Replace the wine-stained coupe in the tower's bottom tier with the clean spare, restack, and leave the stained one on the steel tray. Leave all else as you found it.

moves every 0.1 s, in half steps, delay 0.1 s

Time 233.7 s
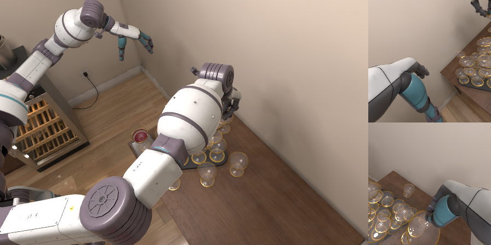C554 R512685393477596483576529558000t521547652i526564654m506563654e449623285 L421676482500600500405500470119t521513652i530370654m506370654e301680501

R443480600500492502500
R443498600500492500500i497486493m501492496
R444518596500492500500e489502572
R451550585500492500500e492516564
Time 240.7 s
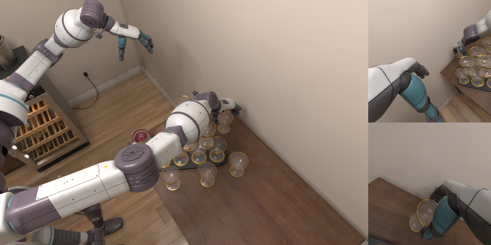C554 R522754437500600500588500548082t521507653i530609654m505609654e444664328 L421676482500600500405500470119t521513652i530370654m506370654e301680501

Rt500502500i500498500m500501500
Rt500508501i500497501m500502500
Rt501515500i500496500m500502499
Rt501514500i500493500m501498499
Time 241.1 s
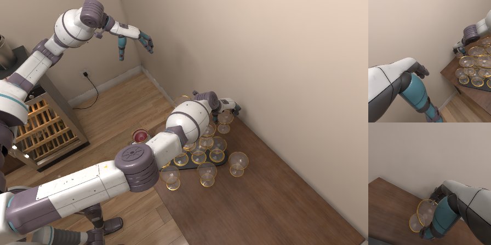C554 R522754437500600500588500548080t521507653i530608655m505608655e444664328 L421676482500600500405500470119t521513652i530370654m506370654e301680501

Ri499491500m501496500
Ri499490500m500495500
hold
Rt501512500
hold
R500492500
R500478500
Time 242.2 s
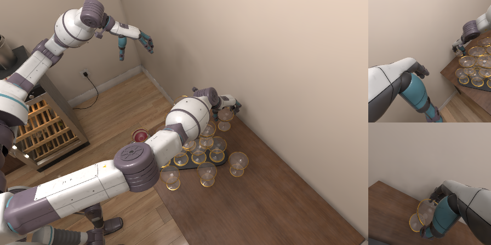C554 R522746438500600500588500548078t521509653i530608655m505607654e445658326 L421676482500600500405500470119t521513652i530370654m506370654e301680501

R492384497500496502500
R490382497500490502500
R487384496500484500500
R481382496500478500500
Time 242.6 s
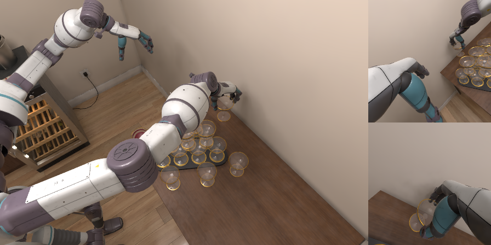C554 R521725437500600501587500549078t522509653i530608655m505607654e447645321 L421676482500600500405500470119t521513652i530370654m506370654e301680501

R473384492498474500500
R464386491498472502500
R452394488500472502500
R438406486500472502500
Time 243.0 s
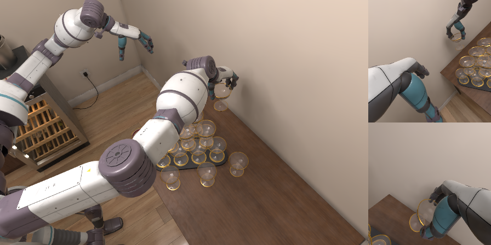C554 R517702436501600500578499562078t522509653i530608655m505607654e448634314 L421676482500600500405500470119t521513652i530370654m506370654e301680501

R419428481500470502500
R402452477500470502500
R392478474500472502500e505476433
R388494475500474502500e504482437
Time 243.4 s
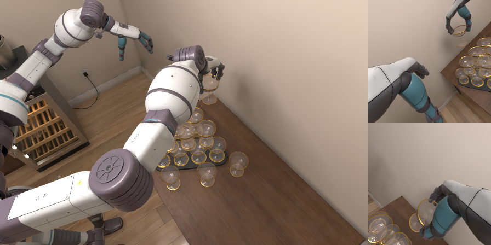C554 R500684432501600501562499578078t522509653i530608655m505607654e449626301 L421676482500600500405500470119t521513652i530370654m506370654e301680501

R390508474499476504500e503490445
R396516476499478504500e502494453
R419526483498484502500
R454534490500490502500
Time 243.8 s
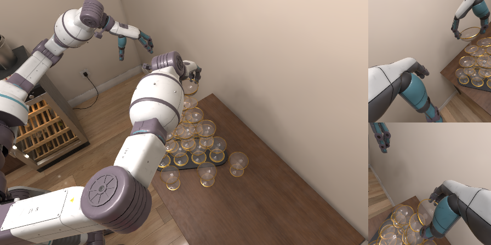C554 R478684427501600501548499588078t522509653i530608655m505607654e449622289 L421676482500600500405500470119t521513652i530370654m506370654e301680501

R481532496
hold
R502504500498500502500
R500500500
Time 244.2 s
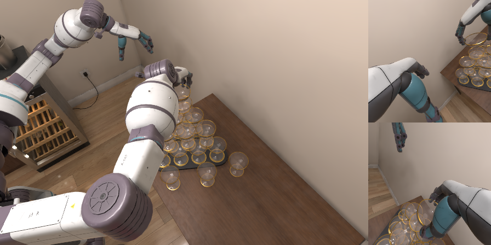C554 R472689426500600501544499590078t522509653i530608655m505607654e450624287 L421676482500600500405500470119t521513652i530370654m506370654e301680501

R498500500
hold
hold
R500504500
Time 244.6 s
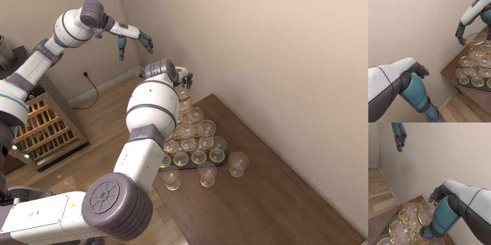C554 R472689426500600500544500590078t522509653i530608655m505607654e450624287 L421676482500600500405500470119t521513652i530370654m506370654e301680501

R500510498502500500500
R500520498
R500524498502500498500t499512500
R500522498
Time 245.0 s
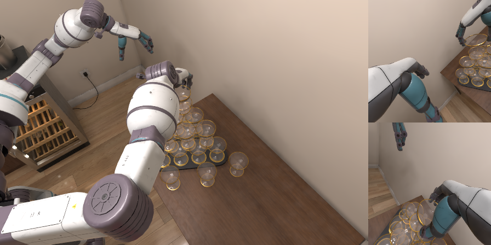C554 R472691426500600501544499590078t522509653i530608655m505607654e450625287 L421676482500600500405500470119t521513652i530370654m506370654e301680501

R500514500
R500508500
hold
hold
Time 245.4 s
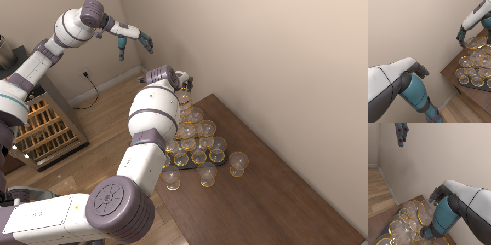C554 R472695426501600501544499590078t520509653i530607655m505607654e450627287 L421676482500600500405500470119t521513652i530370654m506370654e301680501

hold
Rt501506500i500495500m500498500
Rt499500500i500499500m500499500
R500500500500498500500t500499500i500501500m500501500
hold
R500498500t501500500i500501500m500502500
R500496500t500499500i500501500
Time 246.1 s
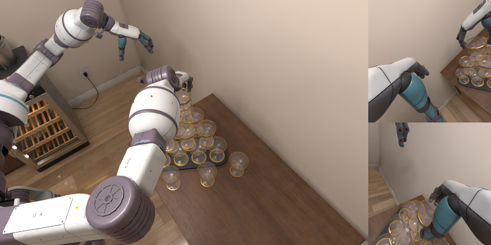C554 R472695426501600501543499590081t520507653i530609655m505608654e450627286 L421676482500600500405500470119t521513652i530370654m506370654e301680501

R500484500t500495500i500505500m500505500
R500466498t500491500i500509500m500508500
R497436494500502500500t501490500i500510500m500510500
R494420483500504500500t501491500i500509500m501510500e487454481
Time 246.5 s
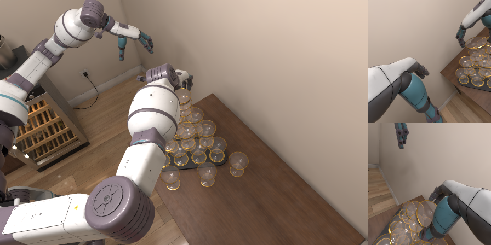C554 R472693426501600501543499590088t520504653i530612655m505612655e450626286 L421676482500600500405500470119t521513652i530370654m506370654e301680501

R485430450500510500500
R475462417500514500500
R470500393500518502500m500501500
R471520389498522502500
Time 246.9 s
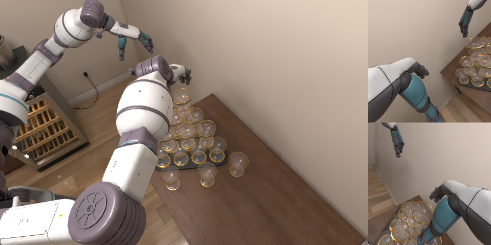C554 R469679417501600501549498587110t521493653i530623655m506623655e448617277 L421676482500600500405500470119t521513652i530370654m506370654e301680501

R471536391498524502500e484494407
R470540395498524502500e480494414
R468546397498524502500
R468550399498526500500
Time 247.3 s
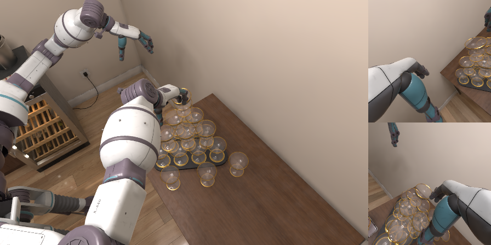C554 R463684394501600502562498578110t521493653i530623655m506623655e444616257 L421676482500600500405500470119t521513652i530370654m506370654e301680501

R473562405498528500500
R476572412498526502500
R480588424496524503500e494536458
R481598436496524503500e500540470
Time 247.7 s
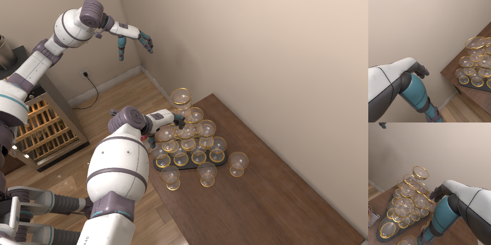C554 R458696375501600502576498565110t521493653i530623655m506623655e441621242 L421676482500600500405500470119t521513652i530370654m506370654e301680501

R485606450498522500500e506548483
R489610459498520500500e511558492
R492610471498516500500e514560502
R493614479498512500500e516564512
